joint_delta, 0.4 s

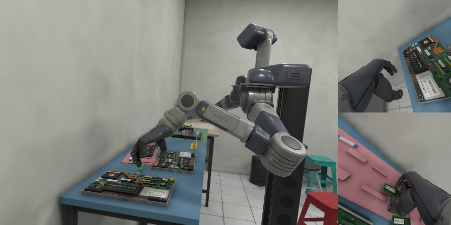R joints 49 66 -93 79 45 -50 36, 606 -233 15, 2 -1 -100, 100 9 2, 14, tips 17 26 107, 18 66 108, 7 43 70, -10 40 62, -21 39 55. L joints 93 65 -74 109 57 -77 19, 435 427 152, 0 0 -100, -98 -20 0, 52, tips 15 -13 124, 24 -80 125, 7 -80 125, -10 -40 66, -22 -39 60. Torso joints 603. Base. Camera 259 1136 404, 17 -98 -11, -98 -18 7

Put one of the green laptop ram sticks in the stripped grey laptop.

R502519513517518478498486t500503498i501495498m500500497r500500497l500501498 L500500501500501500500501t500501500r500500500l500499500 B500500500
